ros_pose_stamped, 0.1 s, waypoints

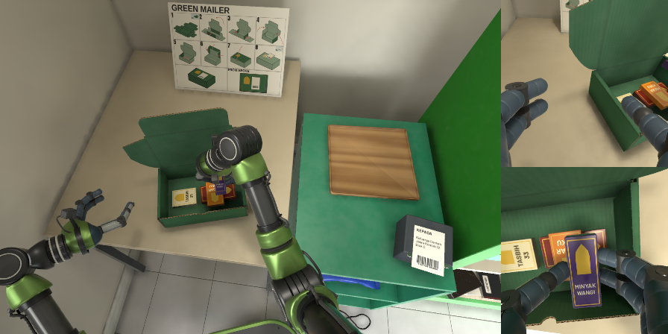R 595 -64 111, 17 -3 -99, -11 -99 1, 25, tips 0 -22 144, 12 20 146, -12 20 146. L 564 215 165, 80 -47 -38, -50 -86 0, 74, tips 0 47 145, 12 -45 147, -12 -45 147. Base. Camera 193 -94 859, 49 -7 -87, -21 -98 -4
right_pose: {position: {x: 0.5948, y: -0.0635, z: 0.1111}, orientation: {x: 0.995, y: -0.053, z: 0.086, w: 0.008}}
right_gripper: {position: 0.0247}
right_thumb: {thumb_x: 0.0000, thumb_y: -0.0218, thumb_z: 0.1443}
right_index: {index_x: 0.0115, index_y: 0.0199, index_z: 0.1461}
right_middle: {middle_x: -0.0115, middle_y: 0.0199, middle_z: 0.1461}
left_pose: {position: {x: 0.5639, y: 0.2153, z: 0.1652}, orientation: {x: 0.801, y: -0.216, z: 0.539, w: 0.147}}
left_gripper: {position: 0.0744}
left_thumb: {thumb_x: 0.0000, thumb_y: 0.0466, thumb_z: 0.1454}
left_index: {index_x: 0.0115, index_y: -0.0449, index_z: 0.1467}
left_middle: {middle_x: -0.0115, middle_y: -0.0450, middle_z: 0.1465}
base: {forward: 0.0000, left: 0.0000, turn_left: 0.000}

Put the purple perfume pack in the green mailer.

right_pose: {position: {x: 0.5994, y: -0.0369, z: 0.0784}, orientation: {x: 0.995, y: -0.052, z: 0.088, w: 0.004}}
right_gripper: {position: 0.0099}
right_thumb: {thumb_x: 0.0000, thumb_y: -0.0082, thumb_z: 0.1393}
right_index: {index_x: 0.0115, index_y: 0.0096, index_z: 0.1429}
right_middle: {middle_x: -0.0115, middle_y: 0.0096, middle_z: 0.1428}
left_pose: {position: {x: 0.5634, y: 0.2147, z: 0.1649}, orientation: {x: 0.801, y: -0.216, z: 0.539, w: 0.148}}
left_gripper: {position: 0.0749}
left_thumb: {thumb_x: 0.0000, thumb_y: 0.0463, thumb_z: 0.1454}
left_index: {index_x: 0.0115, index_y: -0.0452, index_z: 0.1467}
left_middle: {middle_x: -0.0115, middle_y: -0.0454, middle_z: 0.1465}
base: {forward: 0.0005, left: -0.0008, turn_left: 0.001}
